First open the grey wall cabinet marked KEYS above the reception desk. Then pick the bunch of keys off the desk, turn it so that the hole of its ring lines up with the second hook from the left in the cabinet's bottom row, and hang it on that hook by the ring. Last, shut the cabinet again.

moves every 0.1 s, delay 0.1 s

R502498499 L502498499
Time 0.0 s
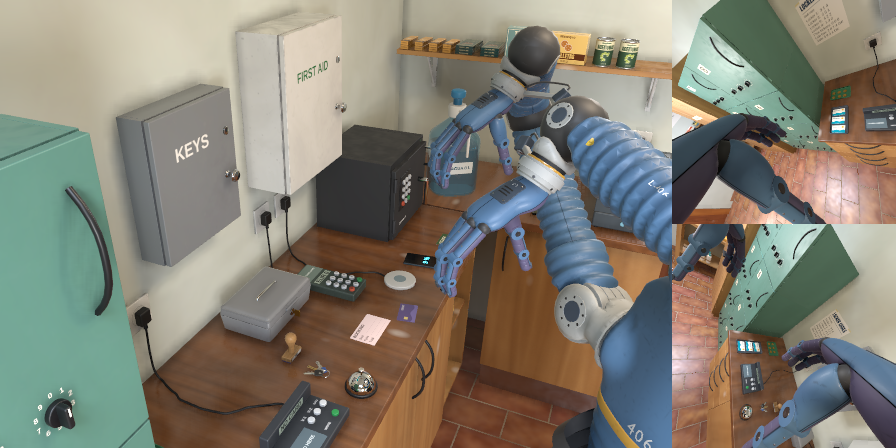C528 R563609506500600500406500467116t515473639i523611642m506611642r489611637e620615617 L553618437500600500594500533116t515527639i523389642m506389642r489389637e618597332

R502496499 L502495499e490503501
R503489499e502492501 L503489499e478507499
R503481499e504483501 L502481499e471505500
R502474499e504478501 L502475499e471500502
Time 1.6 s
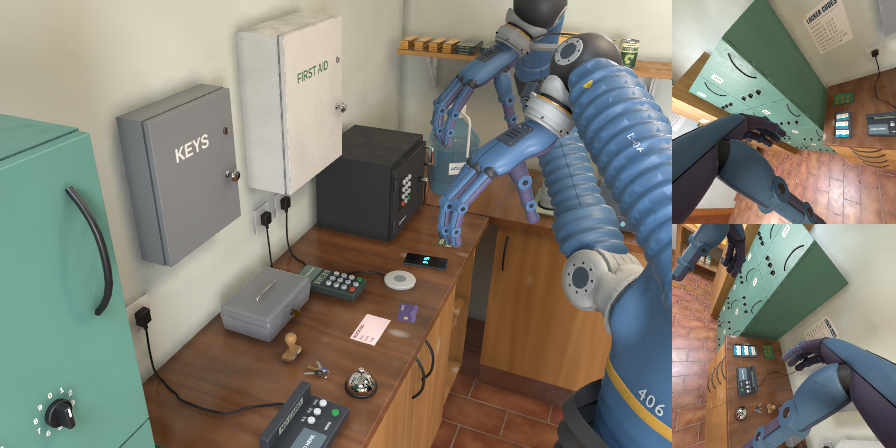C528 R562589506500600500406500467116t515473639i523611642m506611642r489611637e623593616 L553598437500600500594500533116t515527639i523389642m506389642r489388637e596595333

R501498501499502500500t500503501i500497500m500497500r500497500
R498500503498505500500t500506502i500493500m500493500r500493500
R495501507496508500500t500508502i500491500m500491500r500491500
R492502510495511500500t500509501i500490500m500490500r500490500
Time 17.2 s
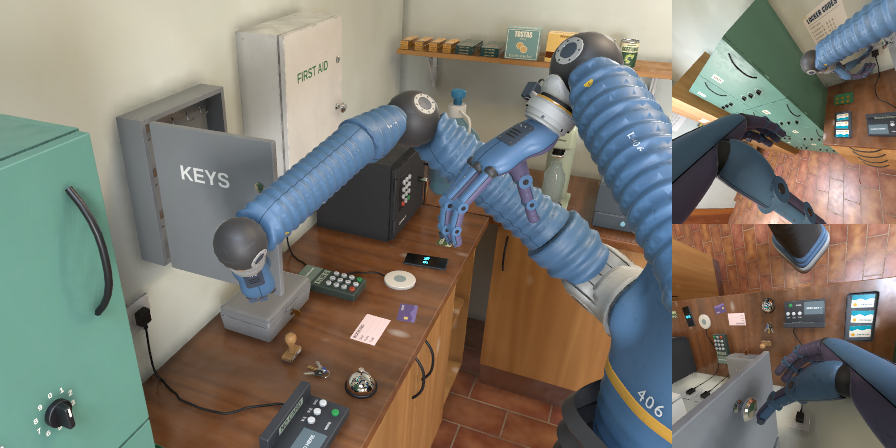C528 R458655508481524595523595481054t515505644i522580644m505568639r490571636e539596550 L553598437500600500594500533116t515527639i523389642m506389642r489389637e596595334

Rt501473496i494529499m501467452r501461453
Rt500480496i494520498m503479453r501474445
Rt500485495m501494473r501491461
Rt500492497i499503499m500499489r501499483
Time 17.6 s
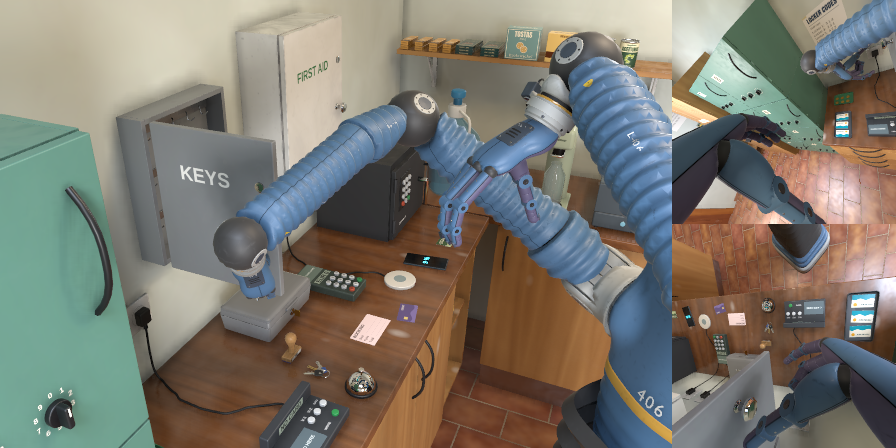C528 R458655508481524595523595481080t515477640i515610643m506535584r490531576e539596550 L553598437500600500594500533116t515527639i523389642m506389642r489389637e596595334

Rr501500495
Rt500499500m500499498
Rr500500499
hold
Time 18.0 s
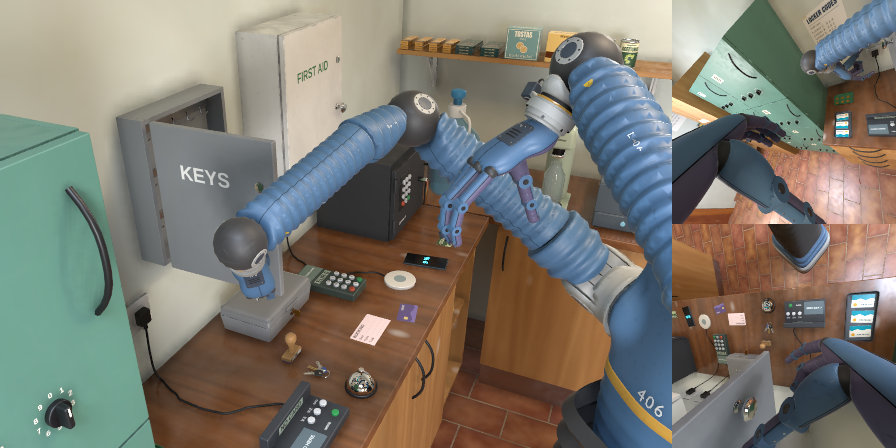C528 R458655508481524595523595481084t515473639i515611642m506534580r491531571e539596550 L553598437500600500594500533116t515527639i523389642m506389642r489389637e596595334

R502498499500499500500t500505502i500497500
R505500498500498499500t500508502i500494500
R510503497500496498500t500511502i500491500
R516507495501492497500t500510502i500490500
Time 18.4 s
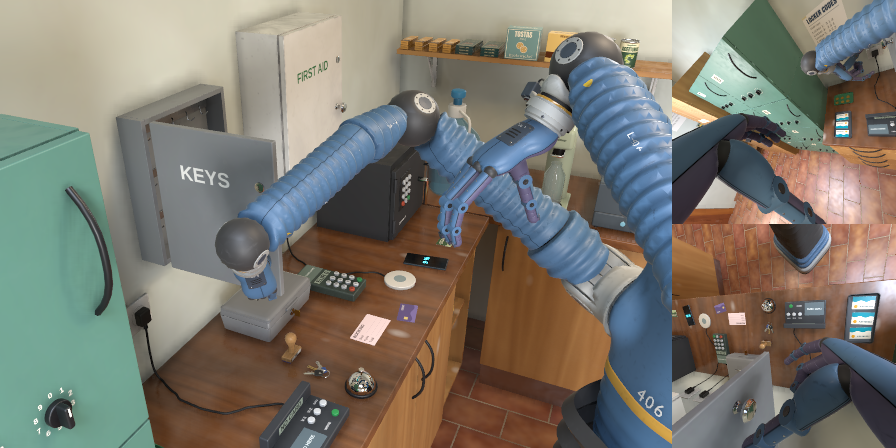C528 R460656507478524594525595482072t515482641i515604642m506534580r491531571e540596551 L553598437500600500594500533116t515527639i523389642m506389642r489388637e596595334

R521510493501488495500t499508502i500490500
R526514491500485493500t500511500i500490500
R529516490500484492500t500508499i500490500e501505512
R531517490500483492500i500490500e500506512
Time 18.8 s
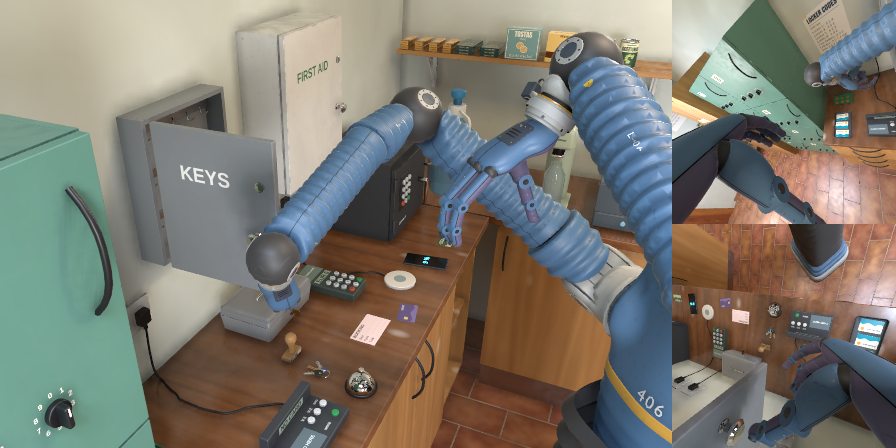C528 R467661504463526589535593488055t515493642i515592642m506534580r491531571e541595555 L553598437500600500594500533116t515527639i523389642m506389642r489388637e596595334

R530517491500483491500t500504500i500490500e501505511
R530516491501483491500t500507498i500490500e501505509
R530517490501483491500t500509500i500490500
R529516490500483492500t500507501i500495500
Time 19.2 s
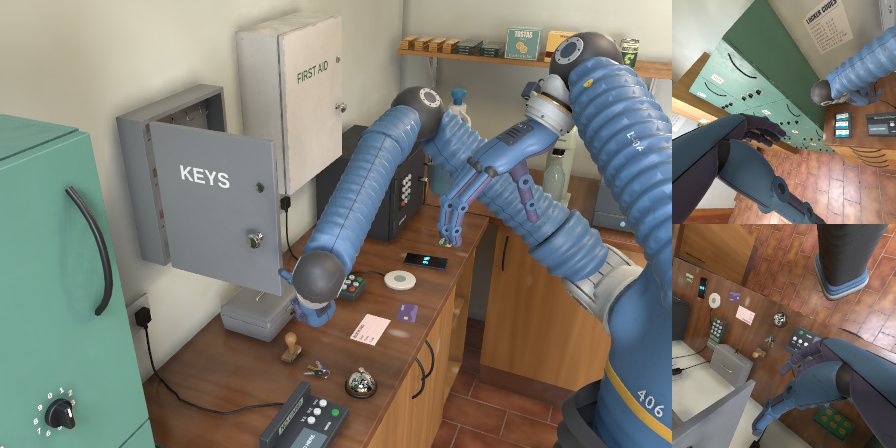C528 R480671499443531576550587502041t515500643i515577642m506534580r491531571e543597561 L553598437500600500594500533116t515527639i523389642m506389642r489389637e596595334

R529516491500483492500t500505501i500496500
R530516492500483491500t500505500
R529517492501483491500t500505500e497508508
R528517492501484491500t499505500e496509508
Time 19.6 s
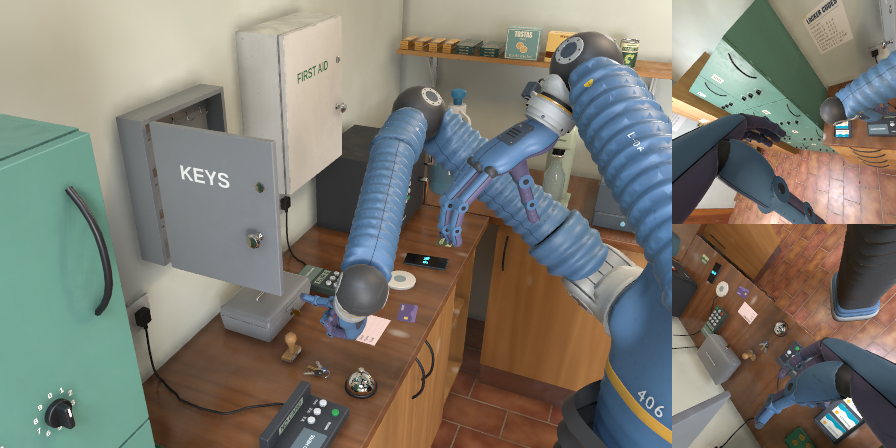C528 R491679495430539560558580516033t516506644i515574642m506535580r491531571e544598565 L553598437500600500594500533116t515527639i523389642m506389642r489389637e596595334

R527517494500484491500t499503501i500496500m500499499r500500499e497510509
R522519500500484490500t499501500i499500500m500499500r500500499
R517521508500485489500i500501500r500500501
R510524519501486488500r500500501
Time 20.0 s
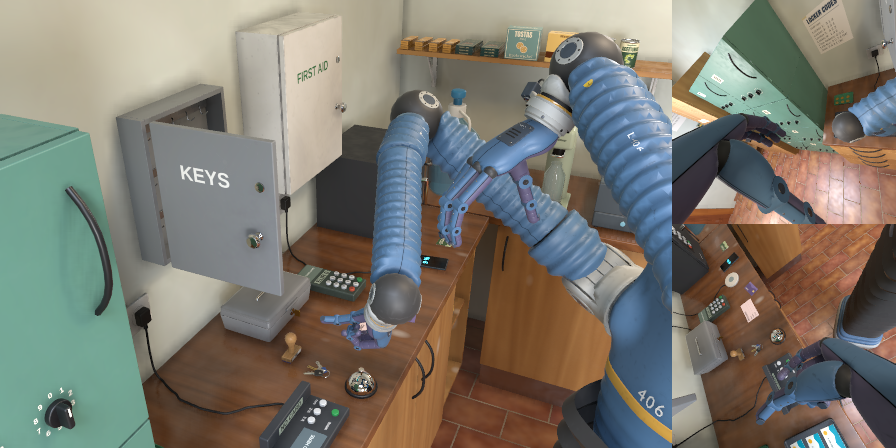C528 R500688494424549542563571531031t516508644i515573642m506535580r491531570e544603572 L553598437500600500594500533116t515527639i523389642m506389642r489388637e596595334

R504527529501487486500
R499529535501488485500e506533540
R497530537501489485500e507535540
R496531538502488485500e509534537
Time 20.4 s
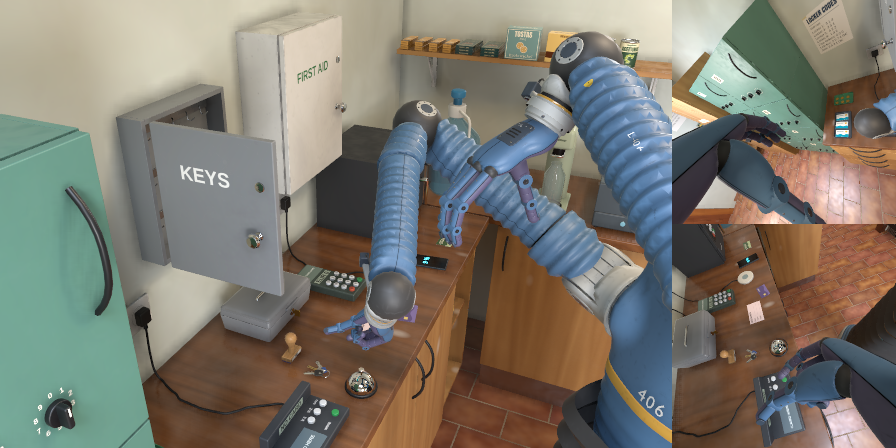C528 R500702508429565529570556544031t516508644i515573642m506535580r491531571e547615588 L553598437500600500594500533116t515527639i523389642m506389642r489389637e596595334

R496529538502488485500e512531535
R496529537502489485500e512532533
R496529537501489485500e513530529
R495530538501488485500e514529528
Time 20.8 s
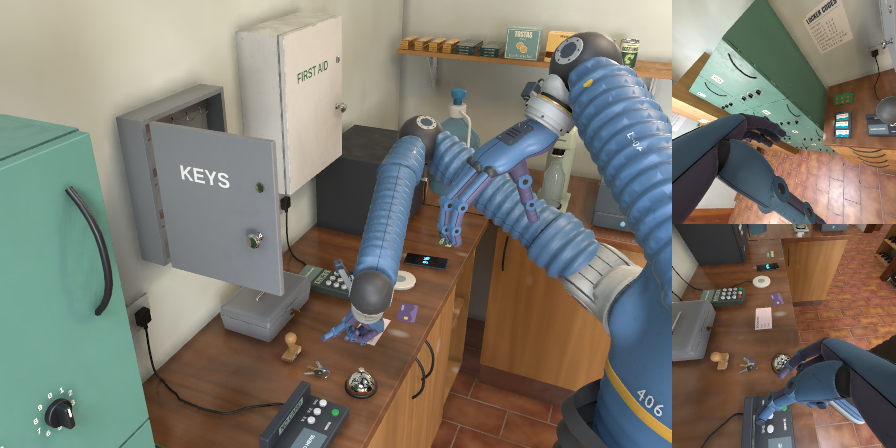C528 R498715521440577520572541556031t516508644i515573642m506535580r491531571e552625600 L553598437500600500594500533116t515527639i523389642m506389642r489389637e596595333

R495530538502488485500e513528525
R495531538502488486500e512516517
R495531538502489486500e511507512
R495530537502489485500
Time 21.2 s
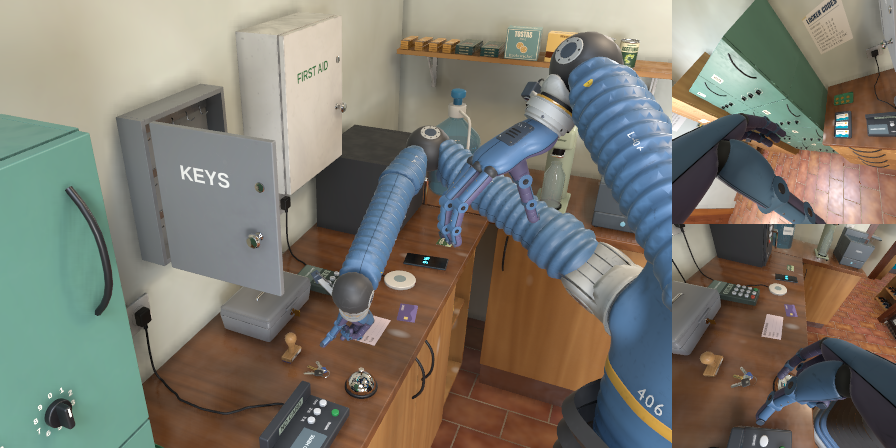C528 R496730538455589512568524569031t516508644i515573642m506535580r491531571e558635610 L553598437500600500594500533116t515527639i523389642m506389642r489388637e596595333

R495530536502489485500
R493531534502489486500
R491531529501490488500
R488532520501493491500e488508493
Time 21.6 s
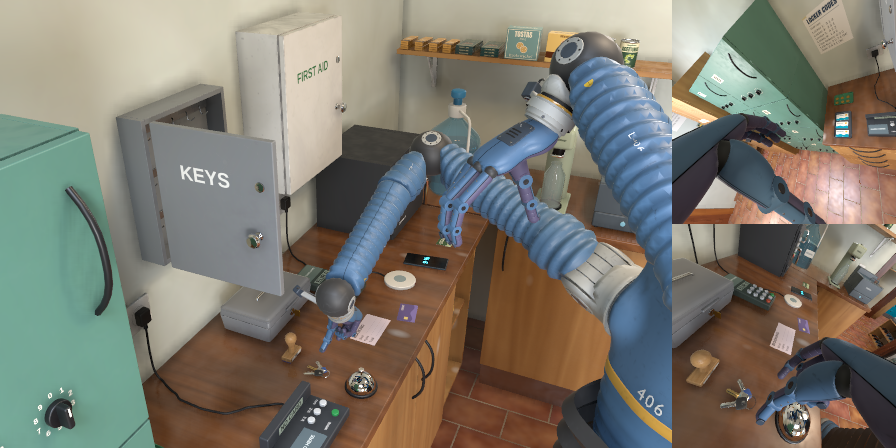C528 R494744553474596508559509580031t516508644i515573642m506535580r491531571e561640614 L553598437500600500594500533116t515527639i523389642m506389642r489389637e596595333

R486532511501495494500e481505486
R484528502e477501481
R485522497e478501481
R490515495e483501485
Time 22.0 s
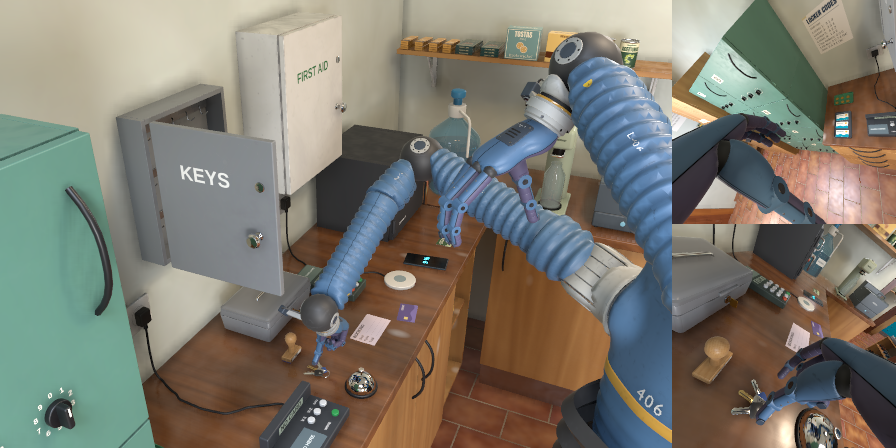C528 R487759557482598508555504584031t516508644i515573642m506535580r491531571e553642608 L552598437500600500594500533116t515527639i523389642m506389642r489388637e596595333

R495509497e489503491
R499503499
hold
hold
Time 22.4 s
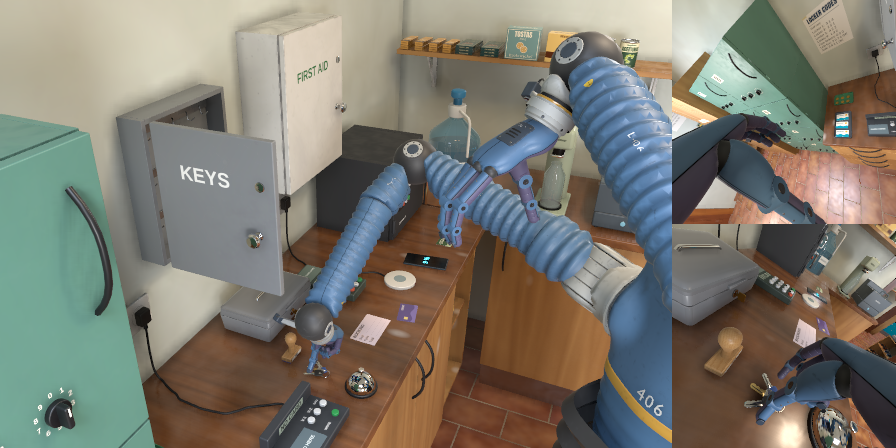C528 R485762556481598508555504584031t516508644i515573642m506535580r491531571e550642606 L553598437500600500594500533116t515527639i523389642m506389642r489388637e596595333

R501498499
hold
hold
R501498499500499500500
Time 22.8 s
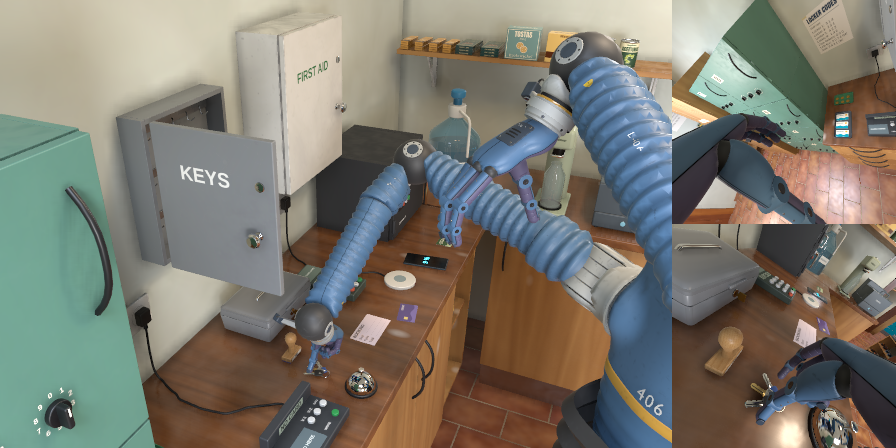C528 R485762556481598508555504584031t516508644i515573642m506535580r491531571e550642606 L553598437500600500594500533116t515527639i523389642m506389642r489388637e596595333

R501500500499499498500
R501502501498500497500
R500503501498500496500
R500503501498500496500
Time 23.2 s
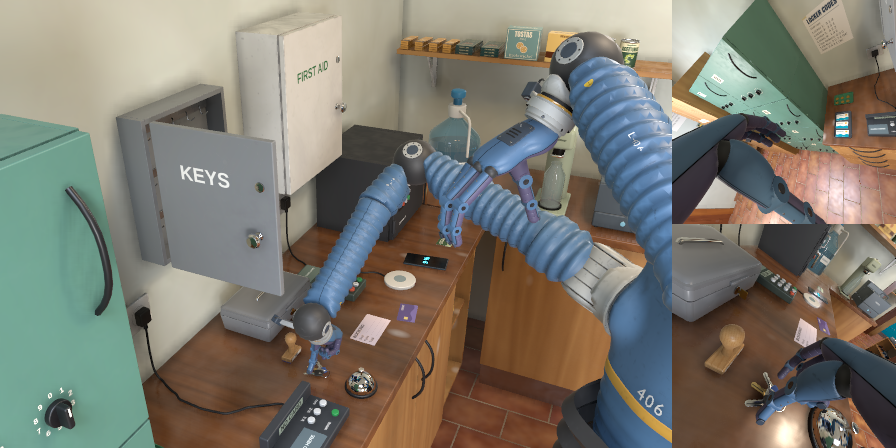C528 R485763556484599506554504584031t516508644i515573642m506535580r491531571e550643606 L553598437500600500594500533116t515527639i523389642m506389642r489389637e596595333

R500503501498500497500
R500504500
R501504499
R502503499500500499500e494497493
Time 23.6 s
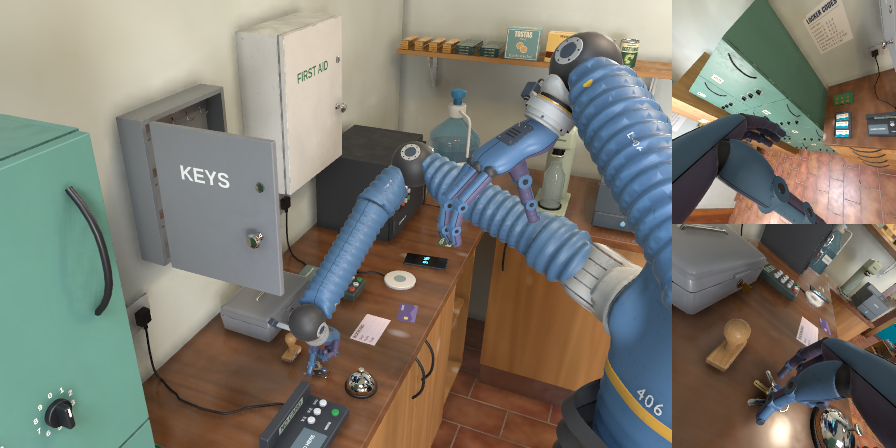C528 R485766556488599504554504584031t516508644i515573642m506535580r491531571e548644605 L553598437500600500594500533116t515527639i523389642m506389642r489389637e596595333

R502503500e493495491
R501503500e493495491
R501503500e494494492
R501498500e498500498
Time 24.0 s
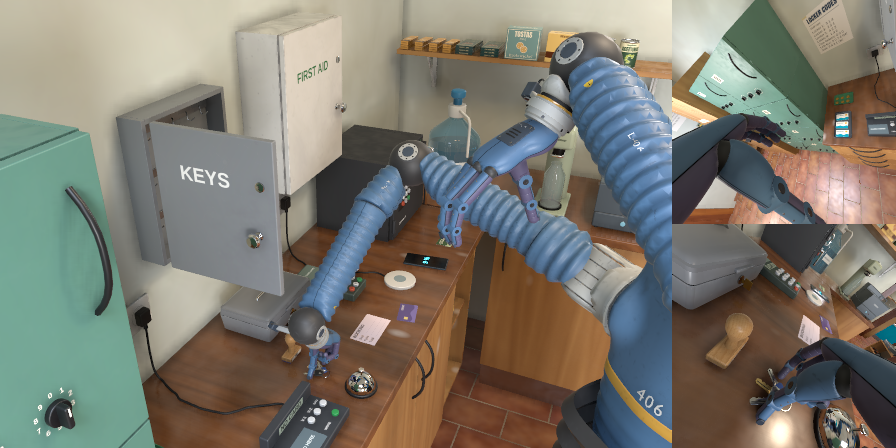C528 R485768557489599504554503584031t516508644i515573642m506535580r491531571e547641602 L553598437500600500594500533116t515527639i523389642m506389642r489389637e596595333

Re500505502
hold
R501498499
hold
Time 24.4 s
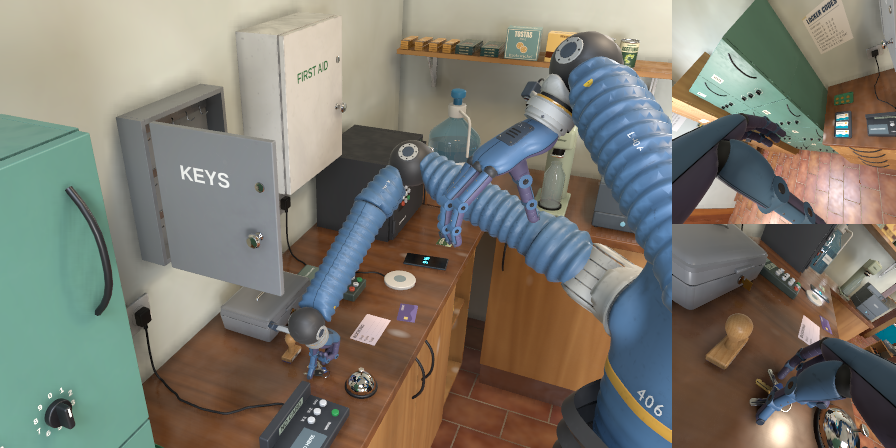C528 R485768557489599504555503584031t516508644i515573642m506535580r491531571e547642603 L553598437500600500594500533116t515527639i523389642m506389642r489388637e596595333

hold
Rt499500500
Rt499504500i500497500
Rt499505500i500495500
hold
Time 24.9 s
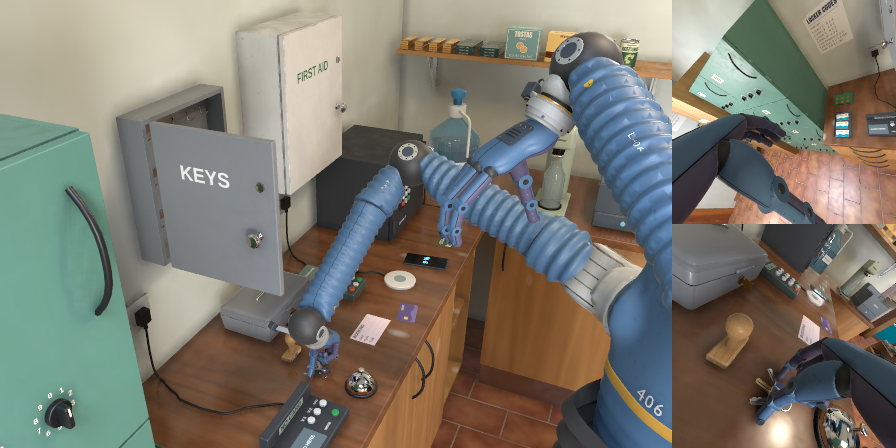C528 R485768557489599504554503584029t516509644i515572642m506535580r491531571e547642602 L553598437500600500594500533116t515527639i523389642m506389642r489389637e596595333

Rt499505500i500496500
Rt499505500i500497500
Ri500497499r500500499
Rt499506501i500495499m500499496r500500496
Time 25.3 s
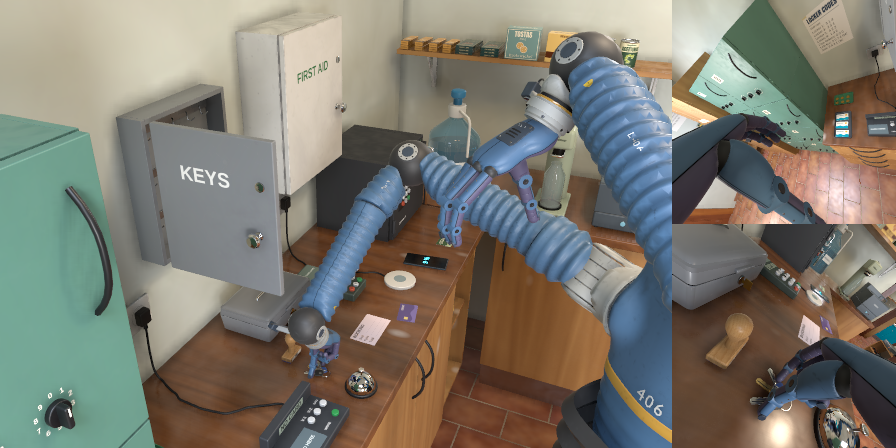C528 R485768557489599504554503584023t516514644i515568642m506535580r491531571e547642602 L553598437500600500594500533116t515527639i523389642m506389642r489388637e596595333

Rt499504500i500496499
R503498500500501501500m501500496r500500496
R505499501500503500500m501500496r500501497
R508499502500506500500r500501497
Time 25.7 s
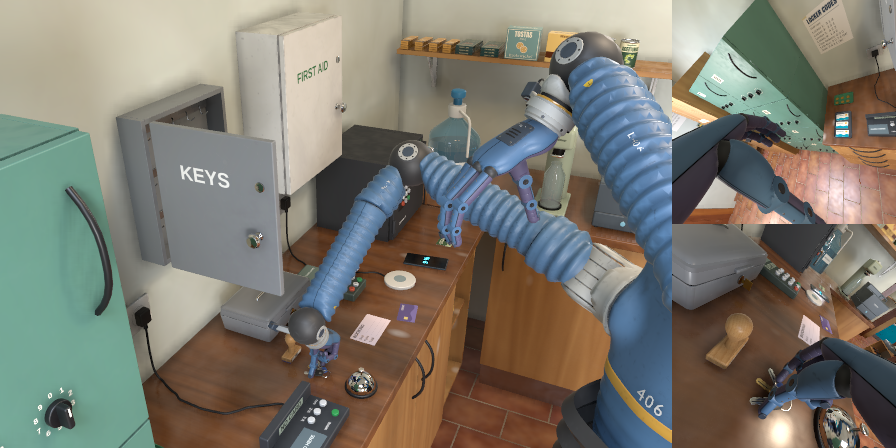C528 R485768557488599504555503583022t516515644i515567642m506536577r491532566e547642603 L553598437500600500594500533116t515527639i523389642m506389642r489389637e596595333

R512499504499510500500t499505500i501495499m500500496r500501497
R516499506499514499500m500500496r500501498
R519499508499517499500i500495499m500500496r500501498
R521499508498518499500m500500497
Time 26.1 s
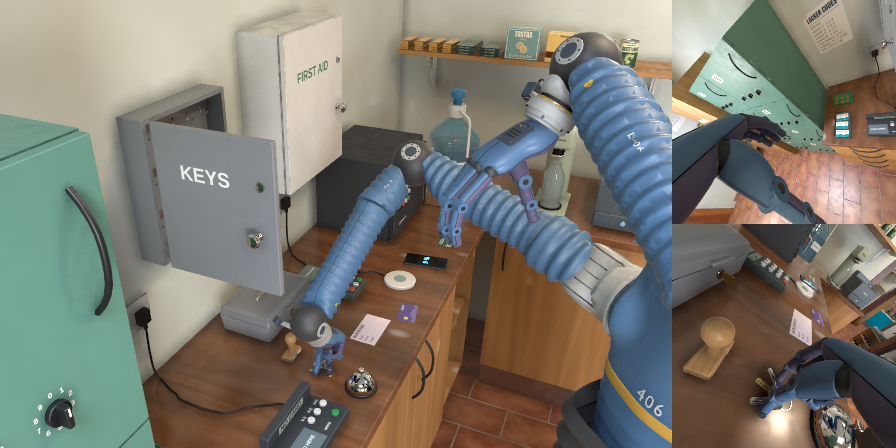C528 R490768559490599505568504573021t516515644i516567642m506536574r491533563e551644607 L553598437500600500594500533116t515527639i523389642m506389642r489388637e596595333

R522499508498519499500
R523499508499520499500
R522499508499520499500e517516518
R522499508498520499500t499505501m501499498
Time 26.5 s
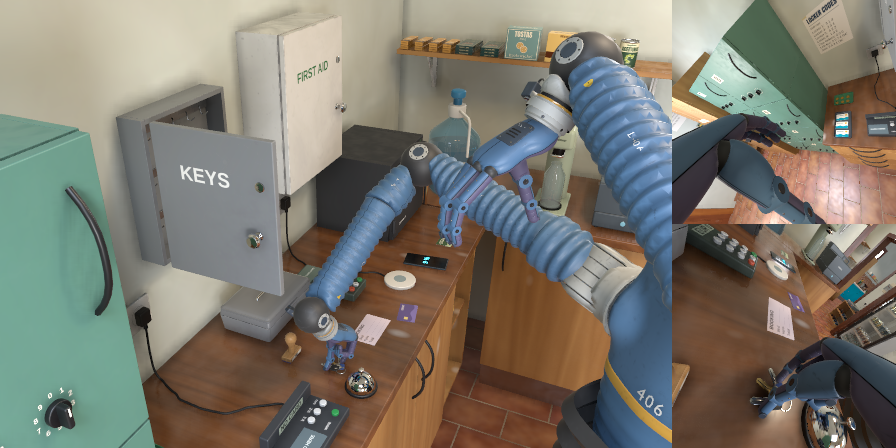C528 R499768562492600505586504551021t516515644i515567642m506536572r491534562e558649615 L553598437500600500594500533116t515527639i523389642m506389642r489389637e596595333

R522499509498520499500
R522499508498520499500
R522499507498520499500
R522500506498520500500
